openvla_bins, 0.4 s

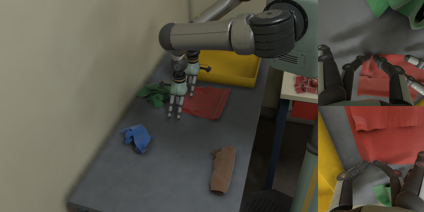R 172 -104 1720, 6 79 61, -36 58 -73, 11, tips 0 -15 145, 23 102 129, 0 13 147, -23 99 133. L 102 0 1594, 7 80 60, 34 -58 74, 4, tips 0 14 145, 23 -98 133, 0 -8 147, -23 -103 129. Base. Camera 998, -7 -79 -61

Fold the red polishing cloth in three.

127 130 125 128 128 128 1 128 131 128 128 128 128 128 124 128 128 128 128 129 126 130 128 128 128 0 128 124 128 128 128 128 128 133 128 128 128 128 128 128 128
